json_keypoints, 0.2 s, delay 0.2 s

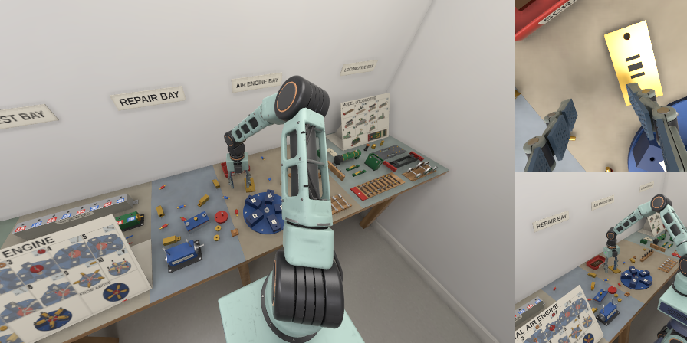R 559 -33 46, 0 1 -100, -29 -96 -1, 66. Base. Camera -5 104 713, 65 -27 -71, -38 -92 0
{"arm": {"points": [558.7, -34.3, 166.1, 570.9, 7.7, 46.5, 546.3, -74.3, 45.8]}, "base": [0.0, 0.0, 0.000]}

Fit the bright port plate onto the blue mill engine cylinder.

{"arm": {"points": [561.0, -44.5, 173.3, 572.7, -2.4, 53.7, 549.1, -84.6, 53.0]}, "base": [0.0, -0.1, 0.000]}
